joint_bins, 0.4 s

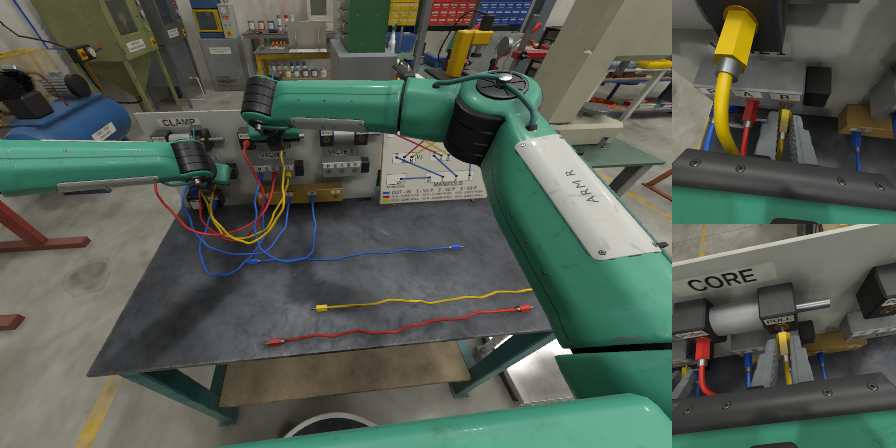R joints 106 3 -100 73 -116 71 -104, 769 79 1063, 70 -1 -71, 0 -100 1, 15. L joints 110 40 -123 95 -126 54 -113, 771 285 958, 71 14 -69, -1 -98 -21, 15. Torso joints 569. Base. Head -6 44. Camera 136 -6 1364, 71 -7 -70, -10 -100 0

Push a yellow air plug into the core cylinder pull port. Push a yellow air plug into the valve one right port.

125 124 128 113 130 123 119 1 124 122 129 115 133 123 121 0 128 128 128 128 128 128
